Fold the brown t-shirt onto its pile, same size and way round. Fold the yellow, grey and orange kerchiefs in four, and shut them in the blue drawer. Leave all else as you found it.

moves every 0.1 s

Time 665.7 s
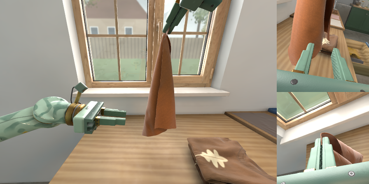C517 R522480322485547587597524504002e582505276 L489546312598515510510500400034e380550264 E500517

R500499498501507490500 L499500499
R500500498501506490500 L498500499500501500500
R500499499501506490500
R500499499501506489500 L499499500
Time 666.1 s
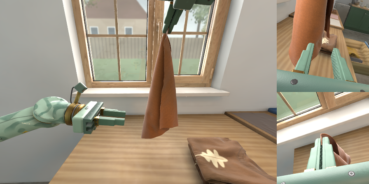C517 R522480322498547588599512496002e578500272 L489546312599515508508500400034e380551264 E500517

R500499498501506489500 L499499499500501500500
R500499498502507490500 L499499499
R500499498502507490500
R500499498501506490500 L499499500500501500500
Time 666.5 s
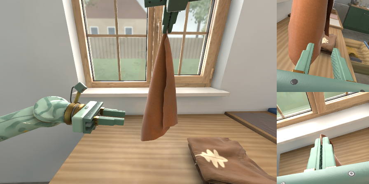C517 R522480322513544589599497487002e574495269 L488546312599515507508500400034e380551264 E500517

R499499498500505490500
R500498499501505492500
R500499499501504494500
R500499499501503496500
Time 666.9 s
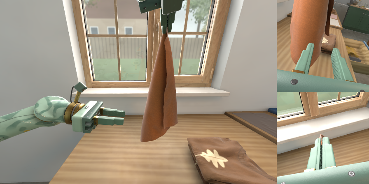C517 R522480322524542588597485480002e570492267 L488546313599515507507500400034e380551264 E500517

hold
R500499499500500499500
hold
hold
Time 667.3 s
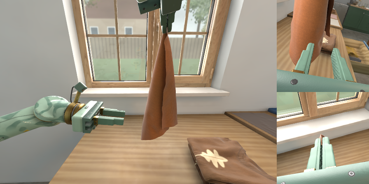C517 R522480322526541587596483479002e569492266 L488546312599515507507500400034e380551264 E500517

hold
hold
hold
hold
L501500497
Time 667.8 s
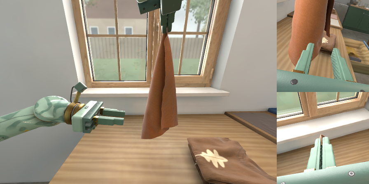C517 R522480322526541587596483479002e569492266 L488546312599515507507500400034e380551264 E500517

L503500494501499501500
L506501490500497501500
L508501488500495501500
L510501487500494501500
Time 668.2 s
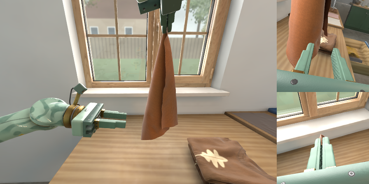C517 R522480322526541587596483479002e569492266 L491547309598516510511500401034e379549263 E500517

L512501486500494501500
L513502487500494501500e500478497
L514502490500493501497e501474498
L514502493500493501500e505470500
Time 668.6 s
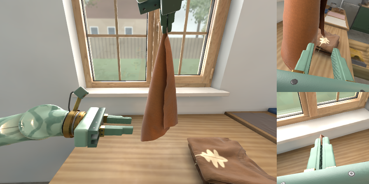C517 R522480322526541587596483479002e569492266 L496547305597517520520500402034e379541261 E500517

L514502495500494501500
L514502498500495501500
L515502500500495501500
L517503501500495501500
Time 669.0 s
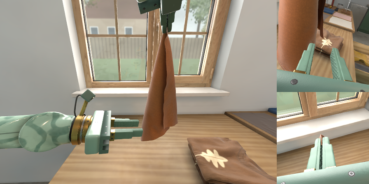C517 R522479322526541587596483479002e569492266 L502548303595517527527500404031e384527263 E500517

L517503503500495501500
L517503504500495501500
L518503504500495501500
L518503504500495501500
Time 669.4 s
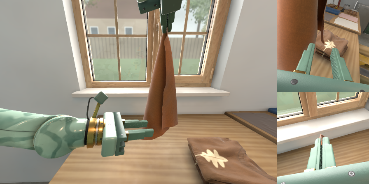C517 R522480322526541587596483479002e569492266 L508549305593518532533500406031e395513265 E500517

L517503504500496501500
L517503503e522491509
L517503504500499500500e520497511
L517502504500499500500e517498510
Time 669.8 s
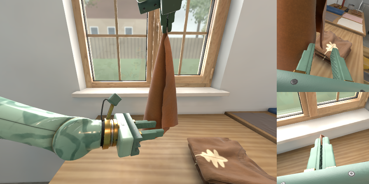C517 R522479322526541587596483479002e569492266 L516551307591519536537500407031e405508269 E500517

L516502505e518500510
L515502505
L513502505
L509502503
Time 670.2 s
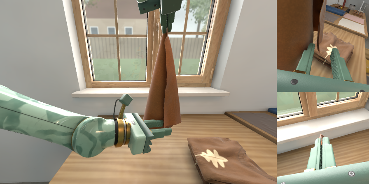C517 R522480322526541587596483479002e569492266 L522552310591520537538500407031e411508273 E500517

L506501502
L503500501
hold
hold
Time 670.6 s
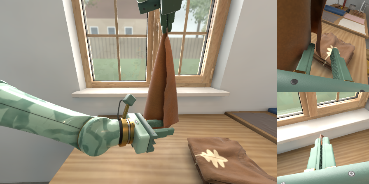C517 R522480322526541587596483479002e569492266 L524553311591520537538500407031e413508274 E500517

hold
hold
hold
hold
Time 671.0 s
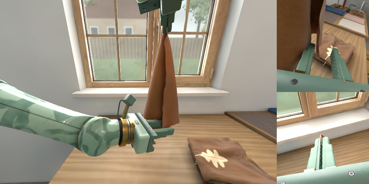C517 R522480322526541587596483479002e569492266 L524553311591520537538500407031e413508274 E500517

hold
hold
hold
hold
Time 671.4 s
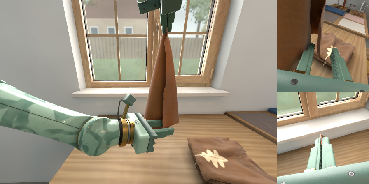C517 R522480322526541587596483479002e569492266 L524553311591520537538500407031e413508274 E500517

hold
hold
L500499499500500500486
hold
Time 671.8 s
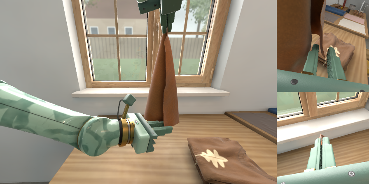C517 R522480322526541587596483479002e569492266 L524553311591520537538500407017e413508274 E500517

L500500499500500500483
hold
hold
hold
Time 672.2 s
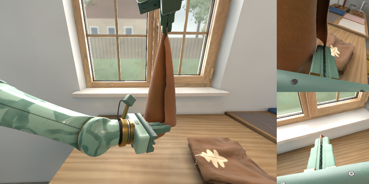C517 R522480322526541587596483479002e569492266 L524553311591520537538500407002e413509274 E500517

hold
hold
hold
hold
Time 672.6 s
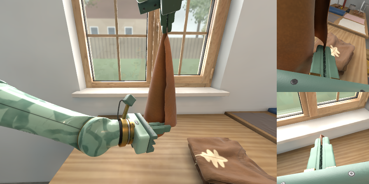C517 R522480322526541587596483479002e569492266 L524553311591520537538500407002e413509274 E500517

hold
hold
hold
hold
hold
